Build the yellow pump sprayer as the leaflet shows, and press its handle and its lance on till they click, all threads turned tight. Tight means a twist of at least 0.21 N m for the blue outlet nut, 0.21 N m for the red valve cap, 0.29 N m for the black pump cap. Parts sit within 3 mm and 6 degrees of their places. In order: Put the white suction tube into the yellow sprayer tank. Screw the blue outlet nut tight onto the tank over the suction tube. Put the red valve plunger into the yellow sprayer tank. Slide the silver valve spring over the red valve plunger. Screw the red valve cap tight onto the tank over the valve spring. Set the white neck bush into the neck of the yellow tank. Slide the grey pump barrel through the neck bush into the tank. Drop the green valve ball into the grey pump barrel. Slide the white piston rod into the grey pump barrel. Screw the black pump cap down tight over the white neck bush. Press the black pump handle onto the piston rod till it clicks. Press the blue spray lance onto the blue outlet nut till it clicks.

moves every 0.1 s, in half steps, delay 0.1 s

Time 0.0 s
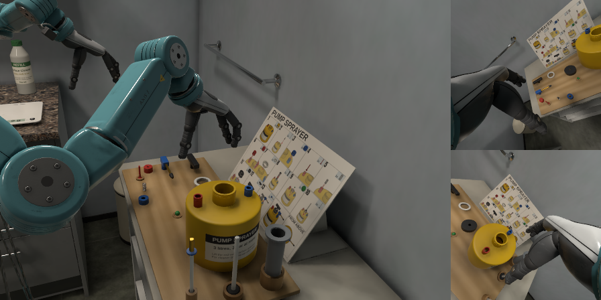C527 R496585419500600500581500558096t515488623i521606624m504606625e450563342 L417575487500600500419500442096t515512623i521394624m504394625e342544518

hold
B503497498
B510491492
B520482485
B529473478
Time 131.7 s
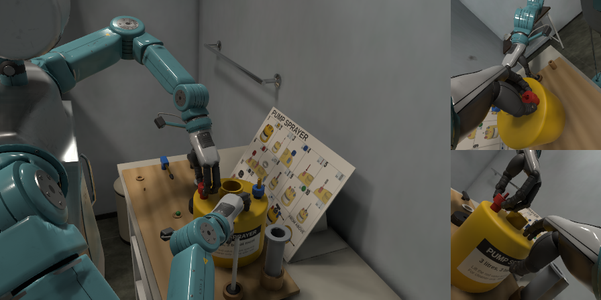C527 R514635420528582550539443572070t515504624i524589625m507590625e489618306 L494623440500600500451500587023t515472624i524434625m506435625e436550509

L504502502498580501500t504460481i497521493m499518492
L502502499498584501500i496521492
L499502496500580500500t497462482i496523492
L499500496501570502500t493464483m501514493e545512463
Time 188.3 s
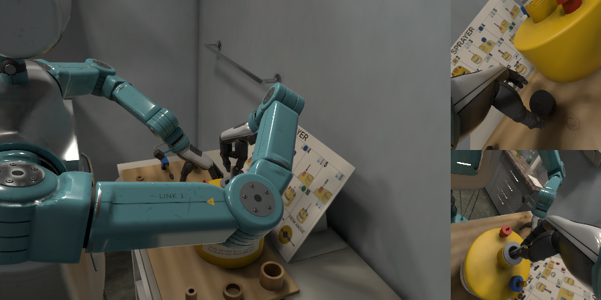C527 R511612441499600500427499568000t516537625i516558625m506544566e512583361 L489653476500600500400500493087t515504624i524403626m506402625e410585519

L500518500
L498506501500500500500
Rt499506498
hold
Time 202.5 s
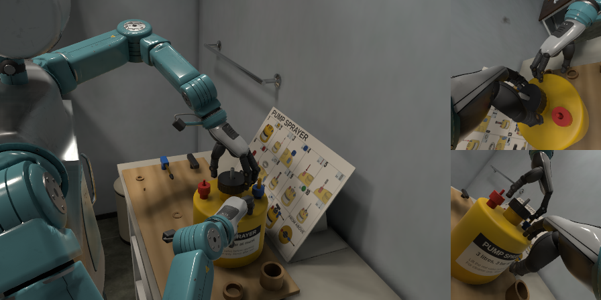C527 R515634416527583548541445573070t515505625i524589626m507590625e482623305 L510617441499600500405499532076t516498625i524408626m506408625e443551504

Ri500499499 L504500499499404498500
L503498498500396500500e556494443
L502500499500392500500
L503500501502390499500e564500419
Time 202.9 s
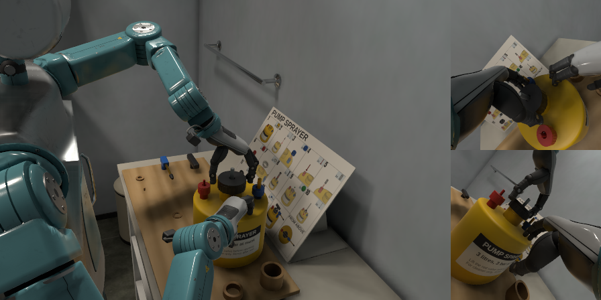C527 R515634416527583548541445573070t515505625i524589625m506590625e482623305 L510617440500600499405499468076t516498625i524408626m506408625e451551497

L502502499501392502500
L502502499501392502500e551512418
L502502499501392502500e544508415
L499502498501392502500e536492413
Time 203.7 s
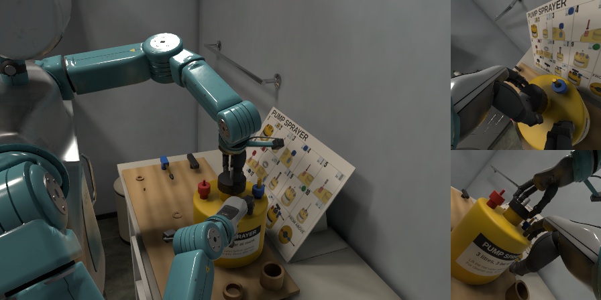C527 R515634416527583548541445573070t515505625i524589626m506589625e482623305 L511617440500600500517500402070t516497625i524411626m506411625e468552467

Lt499496500i500498500m500505500
Ri500500499 L502502499500504500500m500501500
L500502500500510500500t500501500
L500502500500544500500t500495500i499504500m500504500e492496524
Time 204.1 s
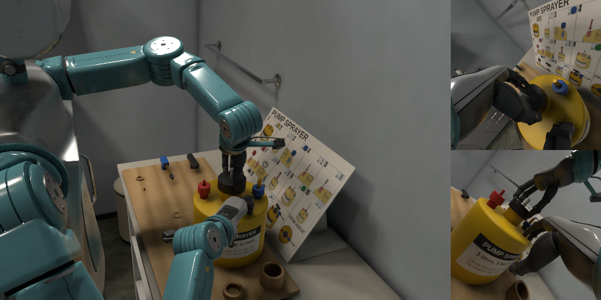C527 R515634416527583548541445573070t515505625i524589625m506589625e482623305 L511617440500600500516500401067t515494625i524411626m506412625e468554467

L501502502500582500500t501487500i499508500m500508499
L501500502498602501500t501480499i499511500m500511499
L502500499498608501500
L502502499500608500500t501481498i500511499m501511498e457476572
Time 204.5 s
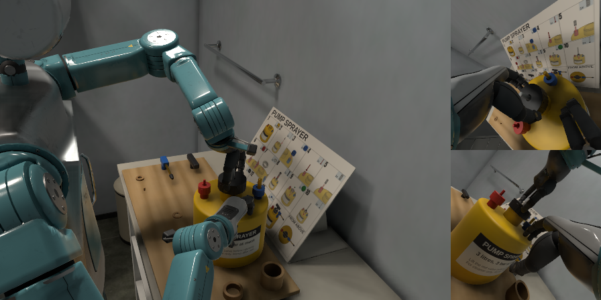C527 R515634416527583548541445573070t515505625i524589625m506589625e482623305 L511617441500600500449500414063t515491625i524413626m505414625e463551480

L500502500500606500500
L500502500498606501500
L500502500498608501500i499510500e438504577
L499502498498608501500
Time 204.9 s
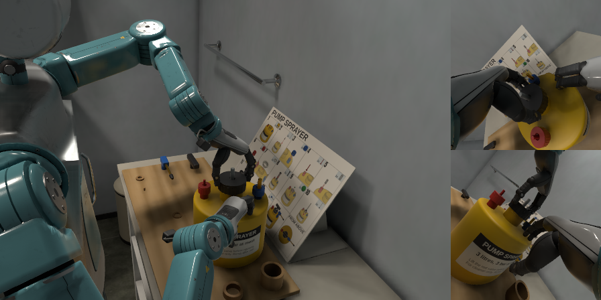C527 R515634416527583548541445573069t515505625i524589625m506589625e482623305 L511617441500600500403500477062t515491625i524414625m506414625e451549496

Rm501487500 L499500498498606501500
L500502500498594501500e463500534
Rm500487500 L500502500500580500500
L500500500500572500500
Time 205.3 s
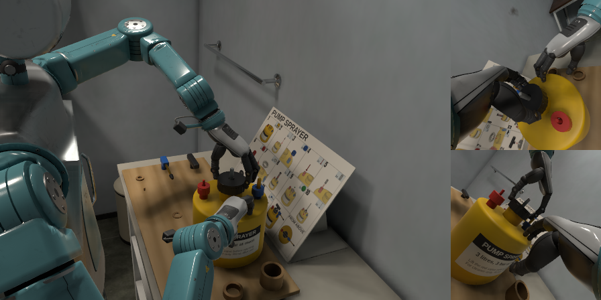C527 R515634416527583548541445573069t515505625i524589625m507589625e482623305 L510617441500600500408500539063t515491625i524413625m506414625e444549504

L503500501498572501500
L503500501498572501500e506560508
L502500499500574500500e514578500
L503502501500586500500
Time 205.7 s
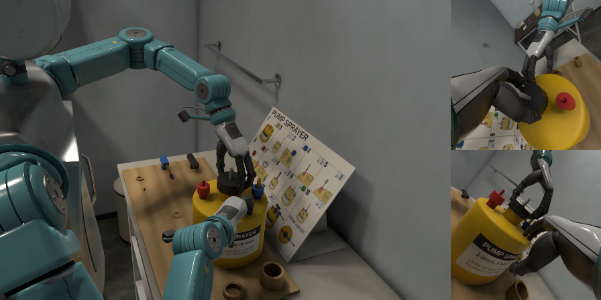C527 R515634416527583548540445573069t515505625i524589625m507589625e482623305 L511617441500600500440500580063t515491625i524413625m506414625e443556506

L501502502500600500500
L501500502500606500500
L503500501500608500500
Rm499487499 L503502501500608500500e570504410
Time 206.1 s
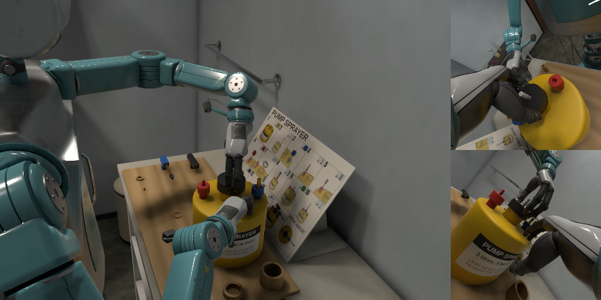C527 R515634416527583548540445573069t515505625i524589625m507589625e482623305 L511618441500600500519500598063t516491625i524413625m506414625e456569494

L501500502500604500500t501485499i499508500m500508499
L501500502502570499500t500494500i500503500m500503500e539486433
L501500502502528499500t500501500i500499500m500499500
Rm499488499 L501500502503506501500
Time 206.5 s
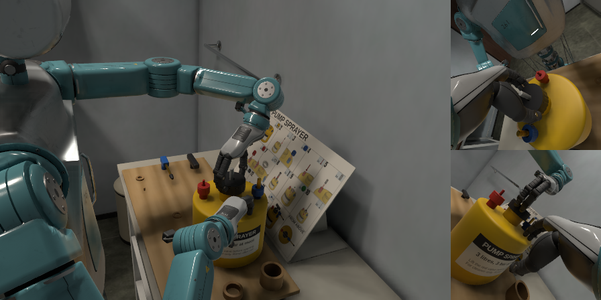C527 R515634416527583548540445573069t515505625i524589625m507589625e482623305 L511618441500600499565501576064t516492625i524412625m506413625e464568480

L501500502503502501500t500502500i500498500m500498500
Lt500502500i500498500m500498500
Lt500505500i500495500m500495500
hold
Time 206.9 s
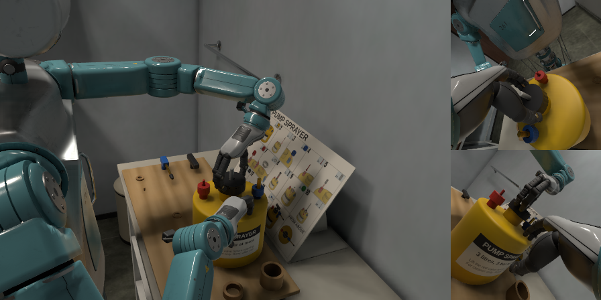C527 R515634416527583548540445573070t515505625i524589625m506589625e482623305 L511617441500600500565500576069t516495625i524410625m506411625e464567480

Li499498500
Rm500488500 L503502501t499501500
Lt499501500
L503504501m501500500
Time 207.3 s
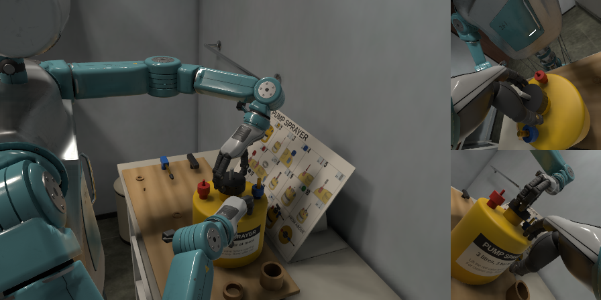C527 R515634416527583548540445573070t515505625i524589625m506589625e482623305 L511617441500600500565500576076t515499625i524407625m506408625e465567480

hold
hold
hold
hold
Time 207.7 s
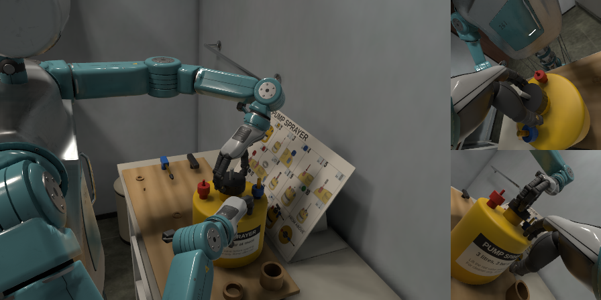C527 R515634416527583548540445573070t515505625i524589625m506589625e482623305 L511618441500600500565500576076t515499625i524407625m507408625e465567480

L501500502500456500500
L501500502500410500500
L498500504500392500500e434496599
L498500501497392499500
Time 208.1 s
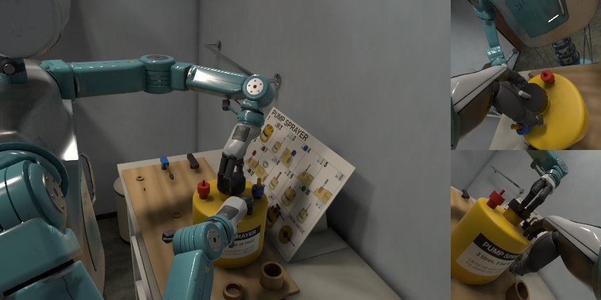C527 R515634416527583548540445573070t515505625i524589625m506589625e482623305 L511618441500600501519499598076t515499625i524407625m507408625e456568494

L499500498497394499500e431474573
L500500500497396499500
L500500500499408498500e456444534
L499500498499420498500
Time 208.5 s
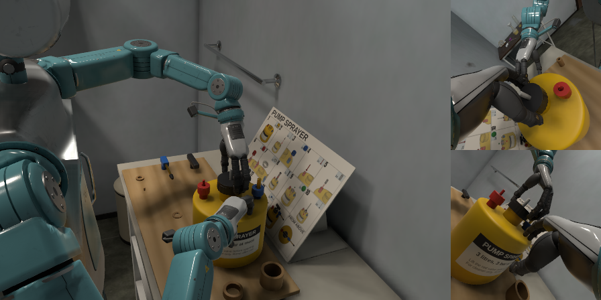C527 R515634416527583548540445573070t515505625i524589625m506589625e482623305 L511618441500600501447499585076t515499625i524407625m507408625e444560505

L502500499497426499500e483440504
L499500498497430499500e493462497
L499500498498432501500e501490497
L502500499500430500500
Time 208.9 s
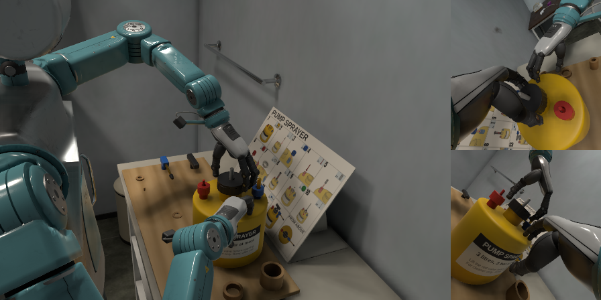C527 R515634416527583548540445573070t515505625i524589625m506589625e482623305 L510618441499600500412499547076t515499625i524407625m507408625e442552505

L504500499500418500500
L504500499500404500500
L504500499499396498500e554494445
L503502501502394499500
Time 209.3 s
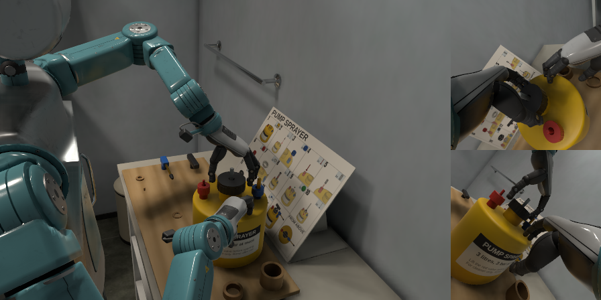C527 R515634416527583548540445573070t515505625i524589625m506589625e482623305 L510618441499600500400499491076t515499625i524407625m507408625e447552501

L502500499502392499500
L502502499500390500500e560506417
L503502501501390502500
L502502499501392502500e545514420
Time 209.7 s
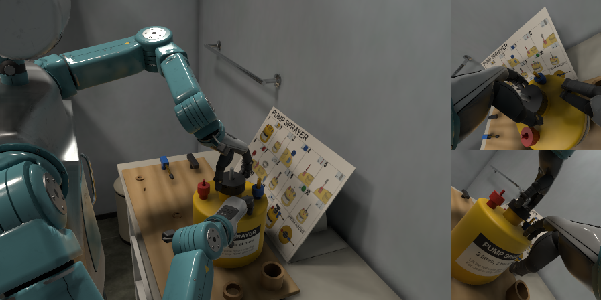C527 R515634416527583548540445573070t515505625i524589625m506589625e482623305 L511618441501600499445500416076t515499625i524407625m507408625e462552482

L499502498501392502500e536492416
L500500500501394502500i500501500m500501500e527492425
L502500499501422502500t500494500i500505500m500505500
L502502499498462501500t500490500e511524481
